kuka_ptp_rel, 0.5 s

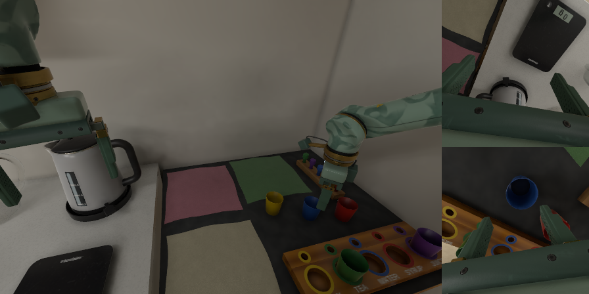R joints 5 123 -18 116 -85 68 -33, 361 -470 989, 0 0 -100, 49 -87 0, 69. L joints 134 19 -98 89 -96 116 -150, 453 57 1183, 0 0 -100, 0 100 0, 110. Torso joints 302. Base. Head -28 30. Camera 160 -43 1363, 76 -41 -50, -47 -88 0

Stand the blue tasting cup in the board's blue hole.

R: PTP_REL {A1 -6.14, A2 -1.90, A3 4.65, A4 -4.04, A5 -0.66, A6 -0.45, A7 -1.20}
L: PTP_REL {A1 0.02, A2 -0.01, A3 0.02, A4 0.04, A5 0.01, A6 0.00, A7 0.05}
